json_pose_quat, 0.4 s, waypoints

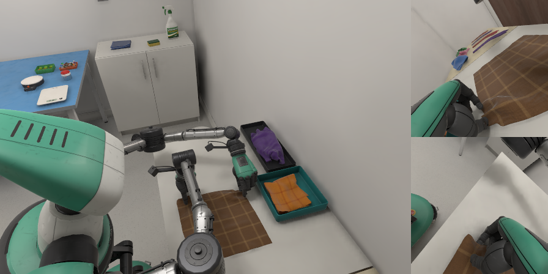R 408 146 22, 0 -38 -93, 0 93 -38, 6, tips 15 31 124, 16 62 125, 7 43 70, -10 41 63, -21 39 59. L 624 122 19, 1 -26 -97, -4 97 -26, 7, tips 15 -32 124, 15 -63 125, 6 -44 70, -10 -41 63, -22 -39 56. Base. Camera 374 -477 802, 16 76 -63, 97 -24 -5
{"right": {"position": [0.408, 0.146, 0.022], "rotation": [0.001, 0.001, -0.981, 0.194], "gripper": 0.006, "thumb": [0.015, 0.031, 0.124], "index": [0.016, 0.062, 0.125], "middle": [0.007, 0.043, 0.070], "ring": [-0.010, 0.041, 0.063], "little": [-0.021, 0.039, 0.059]}, "left": {"position": [0.624, 0.122, 0.019], "rotation": [0.003, -0.020, 0.991, -0.129], "gripper": 0.007, "thumb": [0.015, -0.032, 0.124], "index": [0.015, -0.063, 0.125], "middle": [0.006, -0.044, 0.070], "ring": [-0.010, -0.041, 0.063], "little": [-0.022, -0.039, 0.056]}, "base": [0.000, 0.000, 0.000]}

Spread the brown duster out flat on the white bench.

{"right": {"position": [0.409, 0.155, 0.020], "rotation": [-0.001, 0.000, -0.987, 0.161], "gripper": 0.019, "thumb": [0.015, 0.022, 0.124], "index": [0.015, 0.072, 0.125], "middle": [0.006, 0.044, 0.072], "ring": [-0.010, 0.040, 0.066]}, "left": {"position": [0.624, 0.125, 0.019], "gripper": 0.026, "thumb": [0.015, -0.014, 0.124], "index": [0.014, -0.074, 0.125], "middle": [0.006, -0.044, 0.073], "ring": [-0.010, -0.041, 0.065], "little": [-0.021, -0.039, 0.059]}}
